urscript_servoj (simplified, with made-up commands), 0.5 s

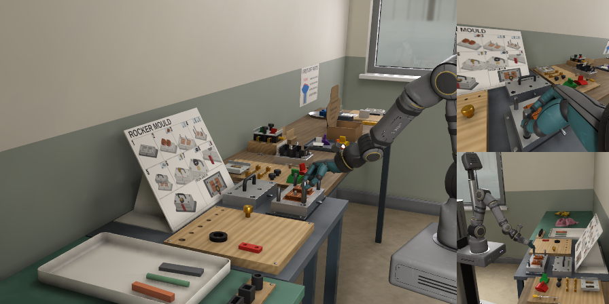R joints -71 14 -76 138 133 24 -75, 495 39 78, 38 55 -74, 83 -56 0, 5, tips 13 27 104, 13 50 105, 6 38 53. Torso joints 492. Base. Camera -260 1368 557, 60 -76 -25, -78 -62 2
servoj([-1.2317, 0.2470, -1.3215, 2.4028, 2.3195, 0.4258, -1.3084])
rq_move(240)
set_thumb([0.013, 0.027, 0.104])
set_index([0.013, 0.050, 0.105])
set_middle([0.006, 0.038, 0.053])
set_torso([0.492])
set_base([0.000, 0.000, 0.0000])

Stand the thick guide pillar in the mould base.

servoj([-1.2465, 0.3267, -1.3359, 2.4220, 2.4166, 0.5029, -1.3644])
rq_move(255)
set_thumb([0.014, 0.040, 0.100])
set_index([0.015, 0.037, 0.101])
set_middle([0.006, 0.037, 0.054])
set_base([0.000, 0.000, -0.0001])
